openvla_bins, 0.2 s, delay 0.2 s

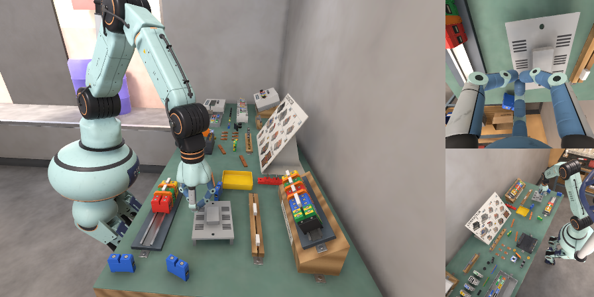R -72 162 616, 3 91 41, 82 21 -53, 3, tips 0 -11 142, 7 4 140, -8 5 141. Base. Camera 1328, 1 -90 -44

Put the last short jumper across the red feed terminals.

163 134 116 130 128 129 39 128 120 132 137 133 134 119 133 134 128 128 128
